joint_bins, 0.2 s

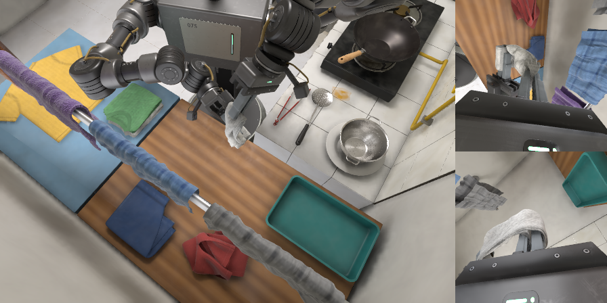R joints 101 5 -75 112 -43 -55 59, 525 177 1100, 69 72 -8, -33 22 -92, 4. L joints 155 29 -114 89 -63 42 33, 531 171 1217, 43 -38 -82, 62 -54 57, 7. Torso joints 547. Base. Camera 841 224 1751, -37 -9 -93, -22 98 -1

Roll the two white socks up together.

119 129 134 129 136 127 139 0 128 128 128 128 128 128 128 13 128 128 128 128
